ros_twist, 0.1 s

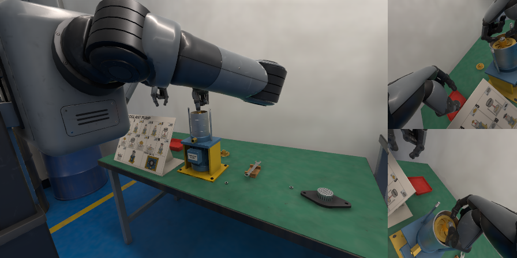R 576 12 308, 0 -1 -100, 91 42 -1, 8, tips 17 29 108, 25 64 109, 6 43 75, -13 40 67. L 553 254 340, 1 1 -100, -97 26 0, 12, tips 17 -27 124, 25 -66 125, 6 -44 75, -13 -40 66. Base. Camera -95 -498 456, 74 61 -27, 62 -78 -8

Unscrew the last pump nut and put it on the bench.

right_twist: {linear: {x: -0.002, y: -0.004, z: -0.013}, angular: {x: 0.00, y: 0.00, z: 0.00}}
right_gripper: {position: 0.008}
right_thumb: {thumb_x: 0.000, thumb_y: 0.000, thumb_z: 0.000}
right_index: {index_x: 0.000, index_y: 0.000, index_z: 0.000}
right_middle: {middle_x: 0.000, middle_y: 0.000, middle_z: 0.000}
right_ring: {ring_x: 0.000, ring_y: 0.000, ring_z: 0.000}
left_twist: {linear: {x: 0.000, y: 0.000, z: 0.000}, angular: {x: 0.00, y: 0.00, z: 0.00}}
left_gripper: {position: 0.011}
left_thumb: {thumb_x: 0.000, thumb_y: 0.000, thumb_z: 0.000}
left_index: {index_x: 0.000, index_y: 0.000, index_z: 0.000}
left_middle: {middle_x: 0.000, middle_y: 0.000, middle_z: 0.000}
left_ring: {ring_x: 0.000, ring_y: 0.000, ring_z: 0.000}
cmd_vel: {linear: {x: 0.000, y: 0.000}, angular: {z: 0.00}}
